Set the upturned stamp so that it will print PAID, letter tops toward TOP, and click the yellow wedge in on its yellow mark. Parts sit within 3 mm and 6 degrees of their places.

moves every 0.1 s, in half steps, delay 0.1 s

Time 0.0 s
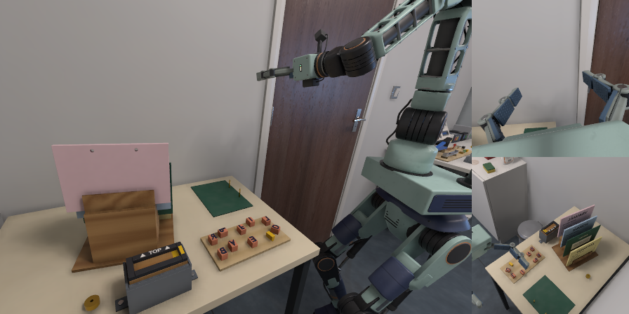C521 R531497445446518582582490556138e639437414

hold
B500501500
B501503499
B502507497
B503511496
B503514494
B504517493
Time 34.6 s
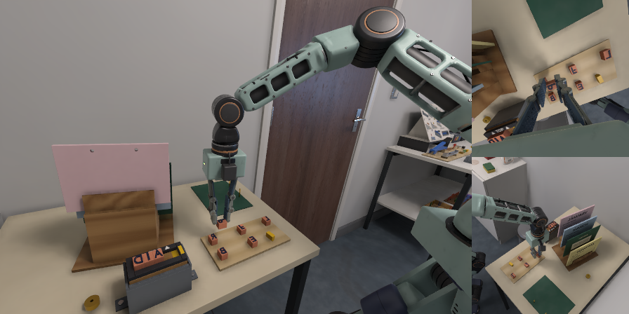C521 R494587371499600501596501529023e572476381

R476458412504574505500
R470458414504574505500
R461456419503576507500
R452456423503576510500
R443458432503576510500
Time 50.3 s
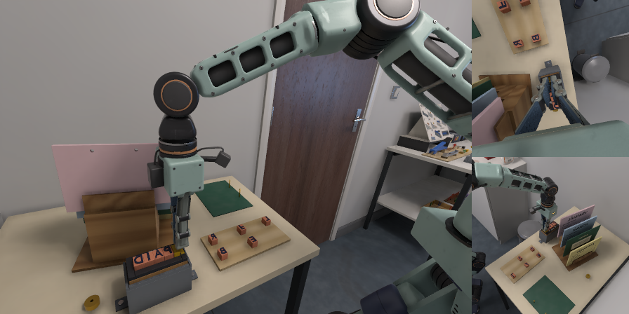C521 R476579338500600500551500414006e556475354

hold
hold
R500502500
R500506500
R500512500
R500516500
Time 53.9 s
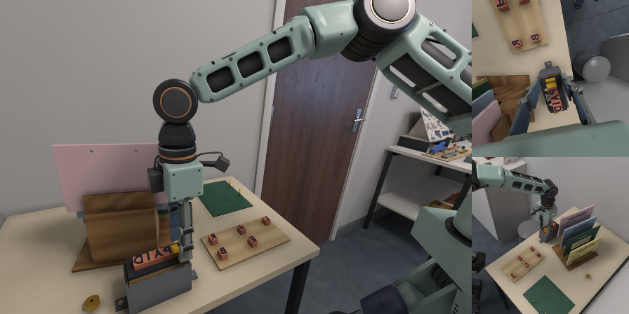C521 R476580338500600500551500414057e555476353

R539434499501500535500
R557436499500500547500
R564446498500500551500
R557460499501500544500
R541474498502498532500
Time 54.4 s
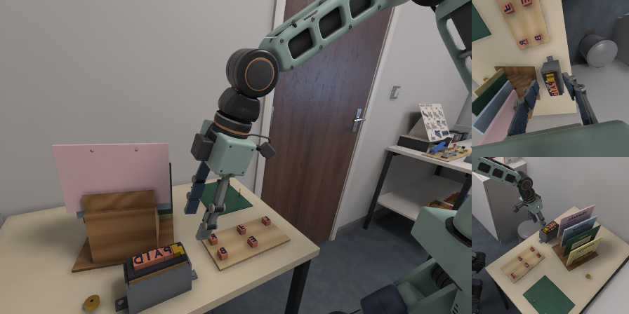C521 R485566338472596501549515414060e583450351

R520488499499498516500
R506496499499500503500
hold
hold
hold
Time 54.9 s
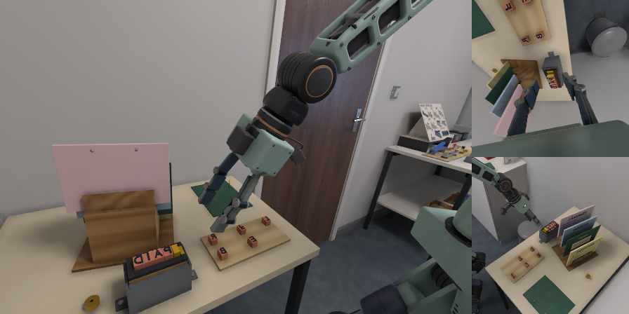C521 R492560338453588501545525415060e594444345

hold
hold
hold
hold
hold
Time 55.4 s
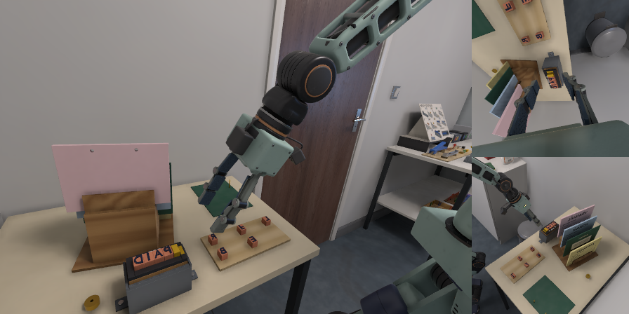C521 R492560338453588501545525415060e594444345

hold
hold
hold
hold
hold
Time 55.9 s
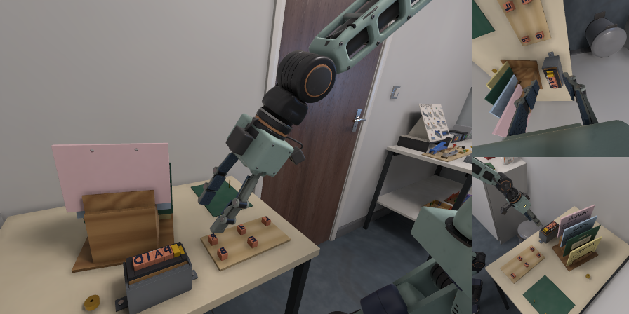C521 R492560338453588501545525415060e594444345

done
